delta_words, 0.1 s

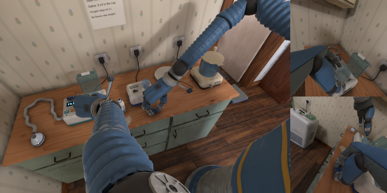R 31 761 512, 0 100 1, -95 0 -30, 15, tips 26 55 197, 41 97 199, 10 94 199, -19 69 90. L -297 608 492, -4 71 70, 100 -1 6, 66, tips 26 -29 198, 42 -121 200, 11 -121 199, -18 -65 106. Camera 1590, -3 77 63, 100 4 0

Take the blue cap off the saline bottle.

R down 6 tipaway 0 close 15t503516495i498489497m500494498r500500500 L left 30 up 10 away 10 tipnear 3 cw 1 tipleft 1 close 1t500500500m500501500r500500500
